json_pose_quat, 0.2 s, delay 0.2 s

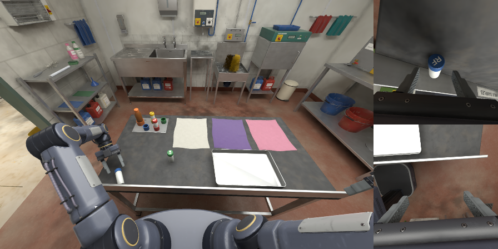R 183 -566 293, 0 0 -100, 0 -100 0, 110. L 377 396 49, -60 -37 -71, 53 -85 0, 65. Base. Head 0 45. Camera 54 0 709, 71 0 -70, 0 -100 0
{"right": {"position": [0.183, -0.566, 0.293], "rotation": [0.000, -1.000, 0.000, 0.001], "gripper": 0.110}, "left": {"position": [0.377, 0.396, 0.049], "rotation": [0.104, 0.888, 0.255, -0.368], "gripper": 0.065}, "base": [0.000, 0.000, 0.000], "head": [0.001, 0.780]}

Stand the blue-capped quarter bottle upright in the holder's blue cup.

{"right": {"position": [0.182, -0.566, 0.293], "rotation": [0.001, -1.000, 0.000, 0.000]}, "left": {"position": [0.374, 0.394, 0.024], "rotation": [0.104, 0.888, 0.252, -0.369]}, "head": [-0.002, 0.780]}
